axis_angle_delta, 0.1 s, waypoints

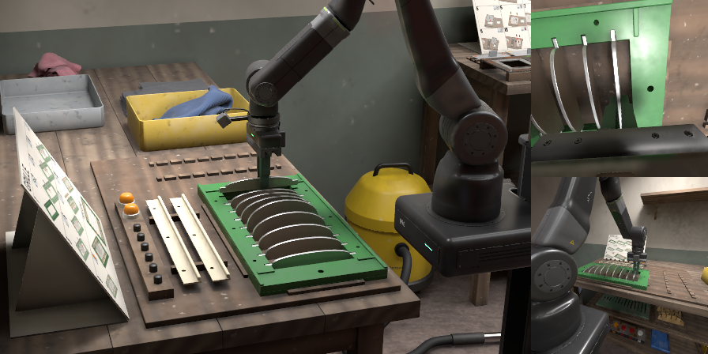R 464 -167 918, 0 0 -100, 1 -100 0, 5. Base. Camera 968 1551 1625, -26 -89 -36, -96 28 0

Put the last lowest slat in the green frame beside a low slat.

position: 0.0 0.0 -0.9; rotation: 0.04 -0.07 -1.00 0.7; gripper: 0.0
base: 0.1 0.0 0.0
